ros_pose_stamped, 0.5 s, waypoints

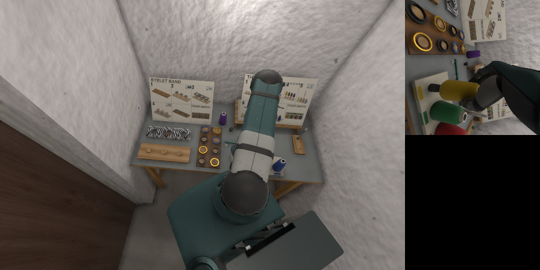R 287 -237 159, -6 -55 -83, 99 -14 1, 38, tips 15 19 124, 21 73 125, 4 71 125. Base. Camera 1 143 1073, 46 -23 -86, -44 -90 0
pose: {position: {x: 0.2867, y: -0.2367, z: 0.1592}, orientation: {x: 0.723, y: 0.628, z: -0.214, w: 0.195}}
gripper: {position: 0.0380}
thumb: {thumb_x: 0.0147, thumb_y: 0.0191, thumb_z: 0.1244}
index: {index_x: 0.0214, index_y: 0.0728, index_z: 0.1253}
middle: {middle_x: 0.0039, middle_y: 0.0713, middle_z: 0.1249}
base: {forward: 0.0000, left: 0.0000, turn_left: 0.000}

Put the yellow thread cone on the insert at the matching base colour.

pose: {position: {x: 0.2875, y: -0.2362, z: 0.1052}, orientation: {x: 0.723, y: 0.628, z: -0.213, w: 0.195}}
gripper: {position: 0.0230}
thumb: {thumb_x: 0.0164, thumb_y: 0.0360, thumb_z: 0.1214}
index: {index_x: 0.0204, index_y: 0.0618, index_z: 0.1233}
middle: {middle_x: 0.0043, middle_y: 0.0668, middle_z: 0.1242}
